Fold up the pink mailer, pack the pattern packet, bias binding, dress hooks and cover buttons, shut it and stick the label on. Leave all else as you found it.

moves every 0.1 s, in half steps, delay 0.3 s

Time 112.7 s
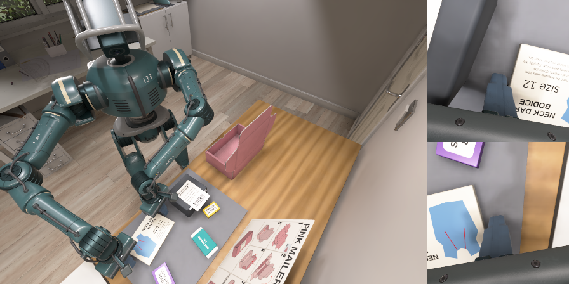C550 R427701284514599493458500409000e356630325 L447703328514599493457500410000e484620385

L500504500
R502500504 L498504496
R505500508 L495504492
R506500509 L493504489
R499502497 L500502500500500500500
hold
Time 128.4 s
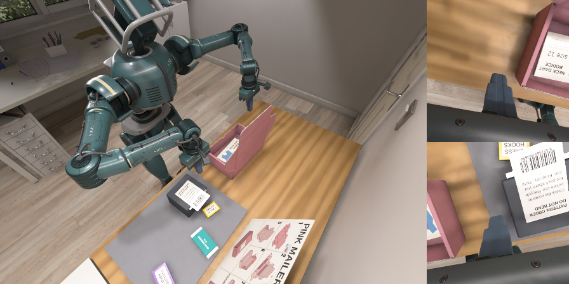C550 R484674363510599492435500424000e418619328 L540672443513599492438502422000e532609520

R559510582500496500500 L468520454500500504500
R554510576500494500500 L468520456501500506500
R534504547500496500500 L482508472
R514504518 L493504489
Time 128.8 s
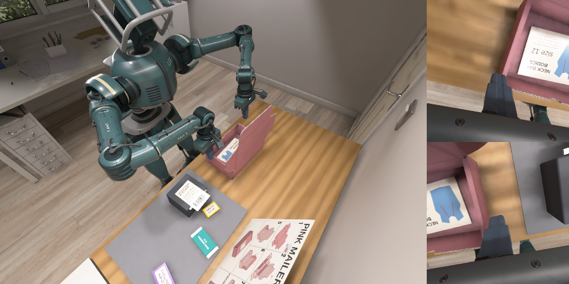C550 R496677381508599493437500422000e437620336 L533676433510599493438501421000e534609509

hold
hold
R498500499
hold
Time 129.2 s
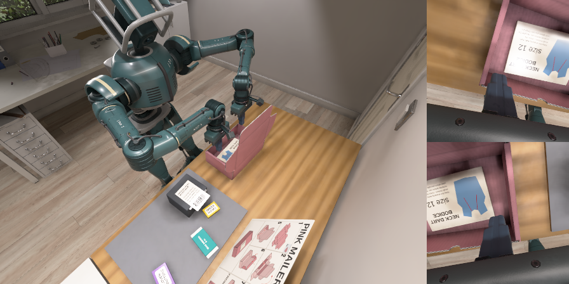C550 R502678389508599493439499421000e443621341 L530677428508600494438500421000e535610505

R510510492 L511510490498500499500
R530530479499500497500 L529530473498500496500
R537554471498500496500 L536552466
R528570478498498496500 L529568473498502496500
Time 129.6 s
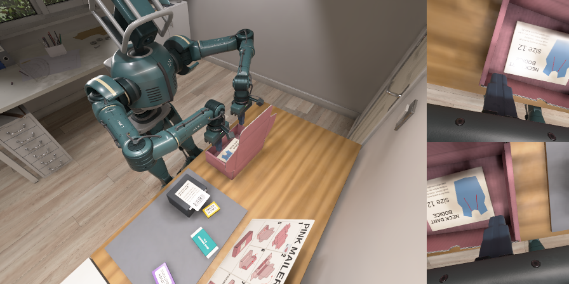C550 R503678389509599493439500421000e443621341 L531678427508599493438500421000e535610505

R515576488498498496500e504532505 L517576485496502495500e505528482
R505578496498498496500 L508580495496500495500
R501564498498500496500 L503568499498500496500
R499538502 L500542500
